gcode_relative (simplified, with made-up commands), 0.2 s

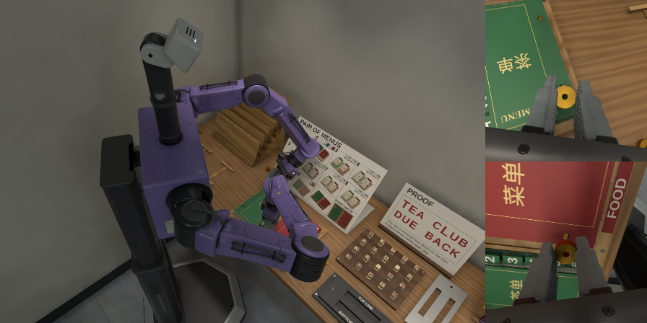R 356 -70 87, 0 0 -100, -70 -71 0, 24. L 410 132 92, -71 -2 -71, -3 100 0, 22. Base. Camera 67 -757 1177, 17 68 -72, 97 -24 0

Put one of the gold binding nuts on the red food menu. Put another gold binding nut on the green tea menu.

T1 G91 G1 X0.5 Y0.5 Z-12.5 A0.0 B0.0 C0.0 S15.8
T2 G91 G1 X-11.6 Y-0.7 Z-7.6 A0.0 B0.0 C0.0 S16.1
